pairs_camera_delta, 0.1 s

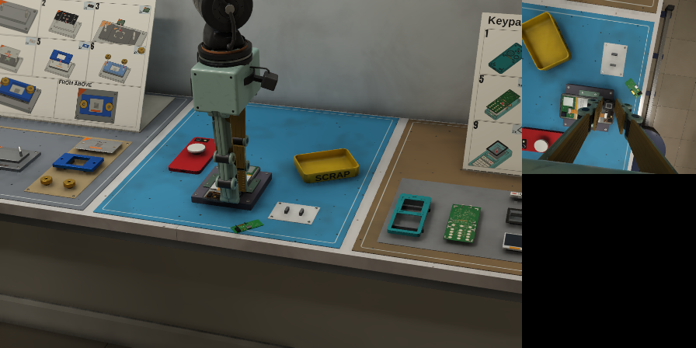R -49 18 1554, 4 88 48, -32 46 -83, 32. Camera 796, -4 -88 -47

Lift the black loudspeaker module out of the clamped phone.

position x=+0 y=+3 z=+2 grip=-32
